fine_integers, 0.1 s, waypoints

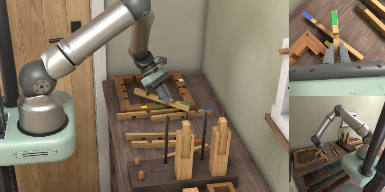R 505 247 76, 46 -42 -78, -67 -74 -1, 13. Base. Camera 157 -1336 1041, 14 85 -51, 99 -15 1
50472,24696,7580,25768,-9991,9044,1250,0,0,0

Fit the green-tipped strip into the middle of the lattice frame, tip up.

48841,31810,7489,22129,-14843,7791,25,-5,7,-1
